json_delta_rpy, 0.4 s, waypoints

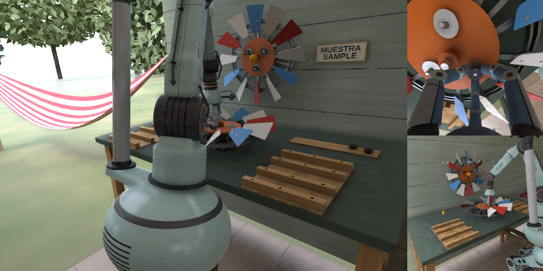R 323 200 107, 0 0 -100, -100 -1 0, 26, tips 0 -20 147, 18 11 147, -19 11 147. Base. Camera -472 -474 390, 70 64 -31, 66 -75 -6

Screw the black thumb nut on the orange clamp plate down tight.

{"arm": {"position": {"x": -0.1, "y": -0.1, "z": -1.2}, "rotation": {"roll": 0.0, "pitch": 0.1, "yaw": -6.2}, "grip": 0.13, "thumb": {"thumb_x": 0.0, "thumb_y": 30.1, "thumb_z": -19.3}, "index": {"index_x": -37.0, "index_y": -22.4, "index_z": -31.8}, "middle": {"middle_x": 37.8, "middle_y": -21.7, "middle_z": -30.9}}, "base": {"forward": 0.0, "left": 0.1, "turn_left": 0.0}}
